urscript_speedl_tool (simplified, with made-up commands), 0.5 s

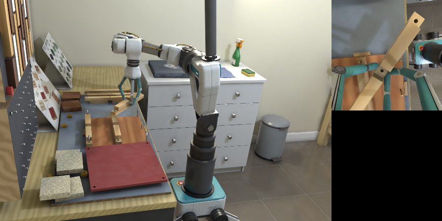R -131 675 1484, -3 100 1, 93 3 -37, 16, tips 0 -28 199, 2 5 198, -8 5 197. Base. Camera 784, 3 43 90, 100 -7 0

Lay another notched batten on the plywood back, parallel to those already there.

speedl(in_tool([-0.104, 0.137, -0.001, 0.04, -0.02, -0.90]), a=5)
rq_move(254)
set_thumb([0.000, 0.000, 0.000])
set_index([0.001, -0.002, 0.002])
set_middle([0.000, 0.000, 0.000])
set_base([0.000, 0.000, 0.000])
